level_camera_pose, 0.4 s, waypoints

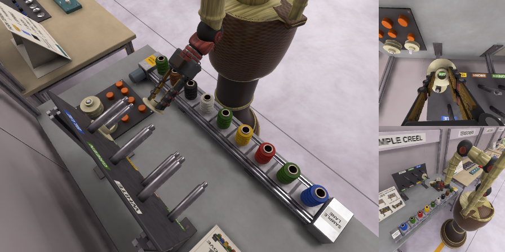R -122 592 450, -64 55 -54, 68 7 -73, 36. Base. Camera 820, -2 86 50, 100 2 0
R469648363436555446568507427036 B500500500

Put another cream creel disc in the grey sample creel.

R480635339427521435566500425022
